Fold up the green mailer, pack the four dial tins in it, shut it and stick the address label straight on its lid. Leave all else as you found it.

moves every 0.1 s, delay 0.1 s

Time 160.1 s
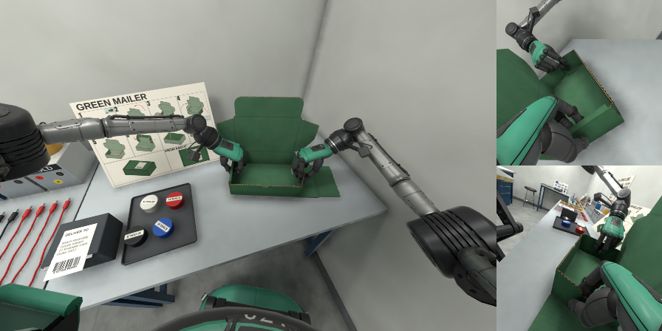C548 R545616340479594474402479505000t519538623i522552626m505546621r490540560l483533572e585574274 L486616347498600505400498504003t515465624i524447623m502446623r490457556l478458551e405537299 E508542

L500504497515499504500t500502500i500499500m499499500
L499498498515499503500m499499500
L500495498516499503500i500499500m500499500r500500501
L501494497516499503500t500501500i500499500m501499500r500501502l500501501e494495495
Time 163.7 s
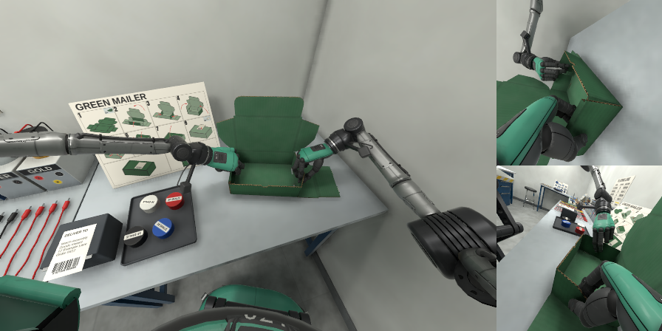C548 R545616340478594474402479505000t520539623i522552626m505546621r490540560l483533572e586574273 L484616348510588546401506510003t515459622i525442625m505441624r490457556l478458551e394534290 E508542

Lt504470484
L500502502498500501500t503473486i496515493m501515491
L501505504492500501500t503478489i496513494m501513493
L501508507485500502500t502481492i497511496m501511495
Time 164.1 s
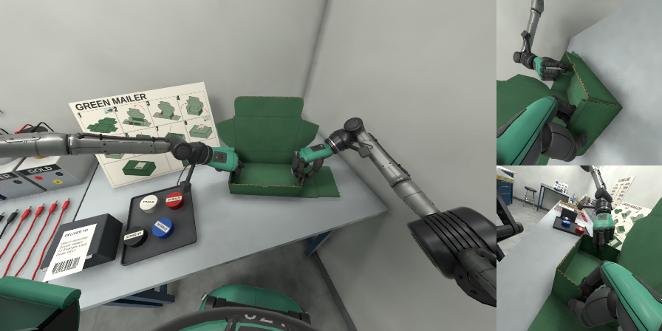C548 R545616340478594474402479505000t520539623i522552626m505546621r490540560l483533572e585574273 L484616348510589544401506510003t515459622i525441625m505441624r490457556l478458551e394534291 E508542

L502510508482500502500t502484494i497512496m501510496
L502512508481499503500t501486495i498511496m500509497
L501513508480499503500i498510496m500507497
L501513507481500502500t501485495i499508497
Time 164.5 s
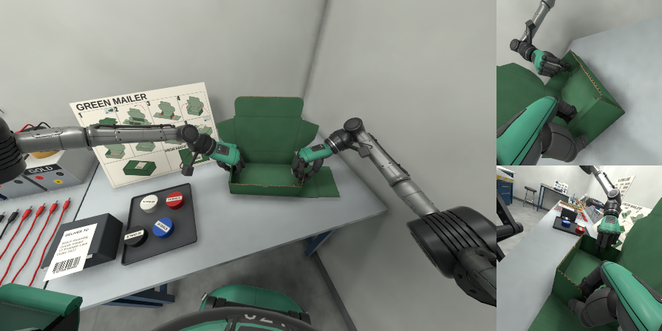C548 R545616340479594474402479505000t520538623i522552626m505546621r490540560l483533572e585574274 L485617349507598520400505508004t515462623i523443624m506443623r490457555l478458551e399538295 E508542

L500515507484500501500t503483493i499506498m500504498
L499517505487500501500t503482493i499505498
L499518504491499502500
L498519504494499503500t503481493m500502499
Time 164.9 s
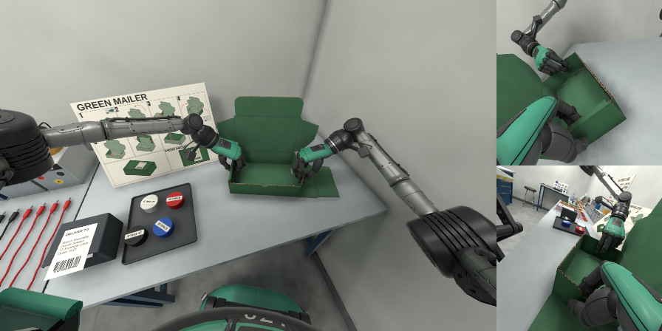C548 R545616341479594474402479505000t520538623i522552626m505545621r490540560l483533572e585574275 L485617350505600504401505509005t514465624i523445624m506445622r490457554l478458551e405540300 E508542

Li500503499
Lt503481493
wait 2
L498519504495499499500t504472488i498508497m499506497r500500503
Lt506463481i498513494m499511495
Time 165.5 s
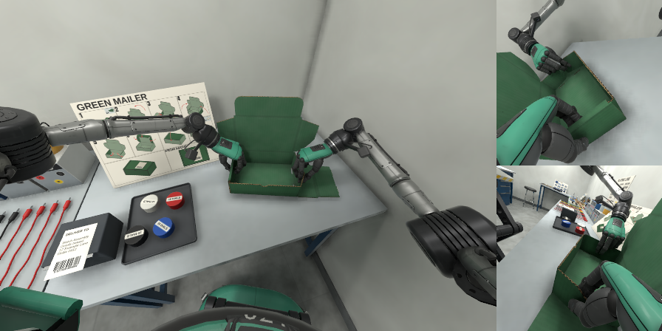C548 R545616341479594474402479505000t520538623i522552626m505545621r490540560l483533572e585574275 L485617350503600504400503509005t514465624i523445624m506445622r490457553l478458551e406540300 E508542

L498519503495499499500t506462480i498513494m499511494
L498520503
L498520503494498501500r499500502
L499520503495498504500
